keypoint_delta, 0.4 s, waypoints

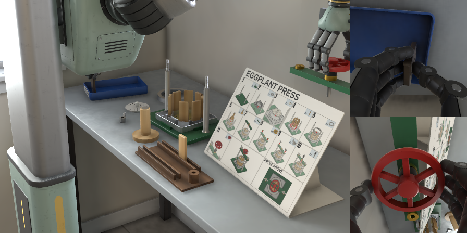R 410 416 1336, 0 100 0, -84 0 -54, 93, tips 0 -57 145, 23 48 146, 0 54 146, -23 50 147. L -335 690 2051, 16 99 5, -93 16 -33, 4, tips 0 12 145, 23 -3 145, 0 -10 147, -23 -6 147. Base. Camera 780, 0 39 92, 100 0 0

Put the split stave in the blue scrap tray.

R499496499488500493513500509t500538496i500481498m500479499r500480499 L528510510471499490463506487t500497499i500500500m500505498r500502499 B500500500
